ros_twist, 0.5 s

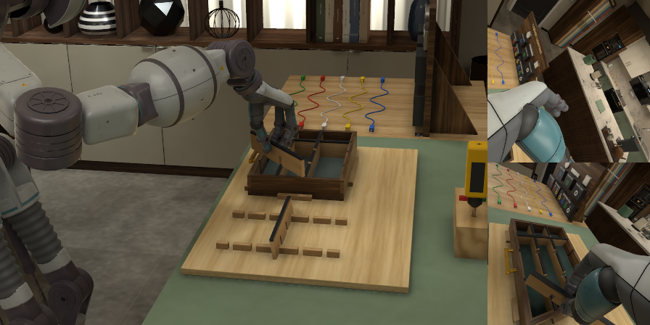R 681 50 144, 1 -1 -100, 61 79 0, 3, tips 21 47 153, 29 70 154, 5 70 155. L 678 141 656, 84 -49 -21, -38 -83 40, 119, tips 21 14 152, 30 -130 154, 6 -130 154. Camera 1195 -1586 807, -31 87 -38, 95 32 -3

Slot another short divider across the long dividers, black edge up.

right_twist: {linear: {x: 0.017, y: 0.163, z: -0.001}, angular: {x: 0.00, y: 0.01, z: 0.70}}
right_gripper: {position: 0.000}
right_thumb: {thumb_x: 0.000, thumb_y: 0.000, thumb_z: 0.000}
right_index: {index_x: 0.000, index_y: 0.000, index_z: 0.000}
right_middle: {middle_x: 0.000, middle_y: 0.000, middle_z: 0.000}
left_twist: {linear: {x: 0.000, y: 0.000, z: 0.000}, angular: {x: 0.00, y: 0.00, z: 0.00}}
left_gripper: {position: 0.119}
left_thumb: {thumb_x: 0.000, thumb_y: 0.000, thumb_z: 0.000}
left_index: {index_x: 0.000, index_y: 0.000, index_z: 0.000}
left_middle: {middle_x: 0.000, middle_y: 0.000, middle_z: 0.000}
